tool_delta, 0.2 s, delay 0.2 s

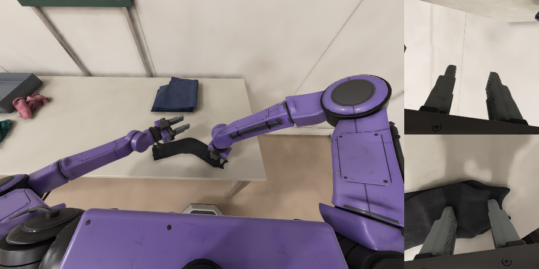R 78 643 274, 1 100 0, 82 -1 -58, 44. L -84 501 388, 80 17 58, -57 -8 82, 42. Base. Head 3 57. Camera 1485, 0 84 54, 100 0 0

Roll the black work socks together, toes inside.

R500500506500500500500 L500500500 B500500500
